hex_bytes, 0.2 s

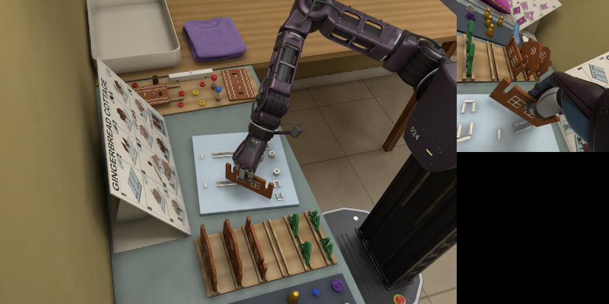R 95 807 554, -2 100 -5, -53 -5 -85, 0, tips 12 31 104, 20 44 105, 5 45 105, -8 34 48, -18 34 43. Base. Camera 1750, 4 79 62, 100 -5 0

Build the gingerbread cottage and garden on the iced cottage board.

6EA73F7E27EA80E636FFF800800800800800800800800800800800800800800800800800800
